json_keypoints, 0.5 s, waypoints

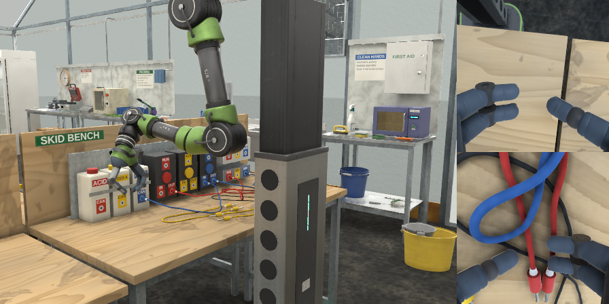R 340 -589 6, 0 -27 -96, 44 -87 24, 28, tips 0 -23 129, 12 22 131, -12 22 130. L 264 333 203, -26 0 -97, 0 100 0, 27, tips 0 23 130, 12 -22 131, -12 -21 131. Base. Camera -828 1140 546, 64 -75 -16, -76 -65 0
{"right": {"points": [339.9, -556.6, 122.0, 329.7, -568.4, 0.7, 350.5, -609.7, 12.3], "thumb": [0.0, -22.9, 129.1], "index": [11.5, 21.8, 130.5], "middle": [-11.5, 21.9, 130.4]}, "left": {"points": [295.1, 332.3, 319.3, 263.9, 356.3, 203.5, 263.6, 309.2, 203.4], "thumb": [0.0, 22.6, 129.8], "index": [11.5, -21.8, 130.8], "middle": [-11.5, -21.3, 130.9]}, "base": [0.0, 0.0, 0.000]}

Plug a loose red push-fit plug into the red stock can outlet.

{"right": {"points": [316.1, -567.7, 122.1, 305.9, -579.6, 0.8, 326.7, -620.8, 12.4], "thumb": [0.0, -22.9, 129.2], "index": [11.5, 22.5, 130.6], "middle": [-11.5, 22.0, 130.7]}, "left": {"points": [294.6, 332.6, 319.3, 263.4, 356.7, 203.5, 263.2, 309.4, 203.4], "thumb": [0.0, 22.5, 130.0], "index": [11.5, -22.1, 130.4], "middle": [-11.5, -21.4, 131.2]}, "base": [-0.1, 0.2, 0.000]}
